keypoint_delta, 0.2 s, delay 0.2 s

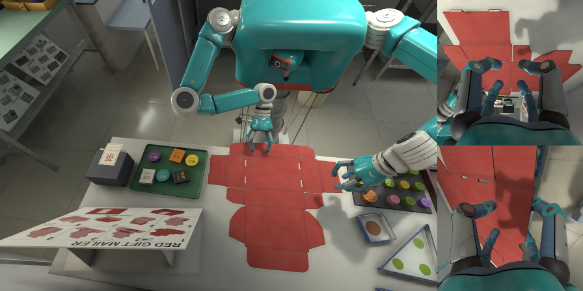R 134 721 432, -6 77 -64, 75 45 48, 60, tips 0 -37 123, 37 0 123, 0 36 123, -36 0 123. L 358 621 245, -34 94 4, 60 25 -76, 39, tips 0 27 123, 27 0 123, 0 -26 123, -27 0 123. Base. Camera 732, -3 85 52, 100 4 0

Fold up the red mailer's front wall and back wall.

R500493500507504505493495496t500505500i496500500m500496500r504500500 L500500500503501497497499503t500500500i500500500m500500500r500500500 B500500500
